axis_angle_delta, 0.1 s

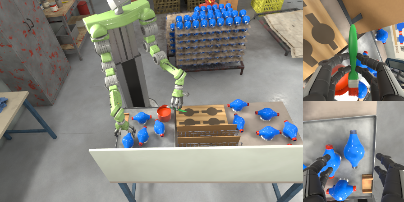R 614 -323 146, -1 1 -100, -54 -84 0, 112, tips 18 -64 147, 18 64 147, -18 63 147, -18 -64 147. L 632 97 182, 41 -42 -81, 32 -76 56, 12, tips 18 12 146, 18 -16 146, -18 -11 145, -18 11 145. Base. Camera 1538 -411 1396, -65 23 -73, 45 88 -12

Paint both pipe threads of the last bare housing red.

right position: 0.2 -0.4 -1.4; rotation: -0.12 -0.58 0.81 1.3; gripper: 11.2; thumb: 0.0 0.0 0.0; index: 0.0 0.0 0.0; middle: 0.0 0.0 0.0; ring: 0.0 0.0 0.0
left position: 0.0 0.0 0.0; rotation: -0.96 0.26 -0.10 0.1; gripper: 0.0; thumb: 0.0 -3.2 -1.9; index: -0.1 4.6 -3.2; middle: 0.0 4.3 -3.3; ring: 0.0 -4.3 -3.2
base: 0.0 0.0 0.0
